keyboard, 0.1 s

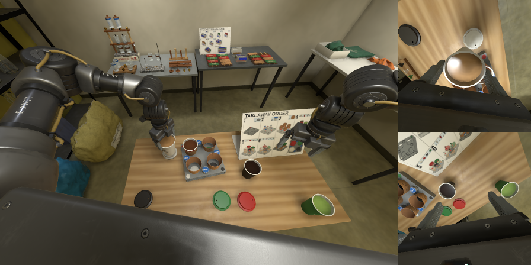R 387 466 270, 0 100 0, 93 0 -36, 106. L -162 551 369, 0 100 0, 51 0 86, 89. Base. Camera 777, 0 80 61, 100 0 0

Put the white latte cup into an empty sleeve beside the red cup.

L> d12 r3 s6 q4 x8
